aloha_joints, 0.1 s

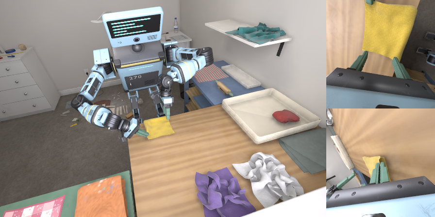R joints 101 34 -68 82 103 -59 42, 618 -71 787, 9 74 -67, -8 -66 -74, 2. L joints 138 28 -103 105 87 -72 -13, 544 75 837, 24 -10 -96, -97 1 -25, 70. Torso joints 284. Base. Camera 1276 -78 1488, -77 14 -63, 25 97 -8
[2.405, 0.485, -1.796, 1.829, 1.516, -1.250, -0.233, 0.63, 1.757, 0.590, -1.182, 1.427, 1.792, -1.033, 0.729, 0.02, 0.284, 0.000, 0.000, 0.000]

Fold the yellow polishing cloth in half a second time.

[2.405, 0.485, -1.796, 1.829, 1.516, -1.250, -0.233, 0.63, 1.749, 0.586, -1.185, 1.430, 1.785, -1.024, 0.731, 0.02, 0.284, 0.000, 0.000, 0.000]
